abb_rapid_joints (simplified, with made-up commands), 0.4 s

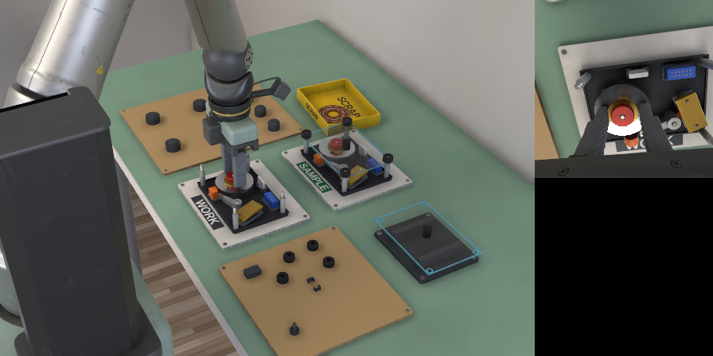R joints 70 31 10 126 -14 24 -136, 231 -353 845, -1 0 -100, -100 4 1, 33. Torso joints 528. Base. Camera -770 95 1657, 71 -36 -60, -46 -89 -2
MoveAbsJ [69.5,31.0,9.5,126.4,-13.9,23.6,-136.1], v10, fine, tool0;
g_MoveTo 33.5;
Set_torso [528.0];
Set_base [0.0,0.0,0.0];

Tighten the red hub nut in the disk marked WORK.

MoveAbsJ [67.3,30.9,6.8,126.5,-10.2,23.3,-127.9], v30, fine, tool0;
g_MoveTo 19.9;
Set_base [-0.1,0.0,0.0];
